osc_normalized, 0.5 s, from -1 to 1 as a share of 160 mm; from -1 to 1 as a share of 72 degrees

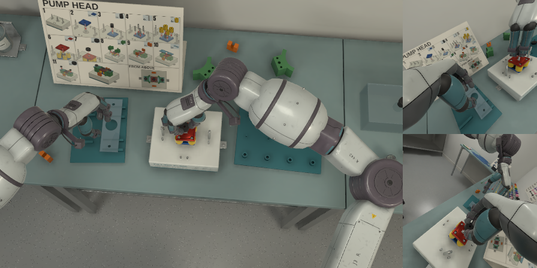R 698 95 158, 0 0 -100, -27 96 0, 15, tips 21 39 152, 33 73 154, 9 75 155. L 682 337 155, -5 -20 -98, -97 24 0, 28, tips 22 -34 153, 34 -82 154, 9 -83 155. Base. Camera 250 21 1437, 32 2 -95, 8 -100 1

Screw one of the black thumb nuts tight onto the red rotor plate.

[0.010, -0.008, -0.113, -0.021, 0.086, 0.004, 1.00, 0.000, 0.000, 0.000, 0.000, 0.000, 0.000, 0.000, 0.000, 0.000, 0.000, 0.000, 0.000, 0.000, 0.000, 0.000, 0.52, 0.000, 0.000, 0.000, 0.000, 0.000, 0.000, 0.000, 0.000, 0.000, 0.000, 0.000, 0.000]
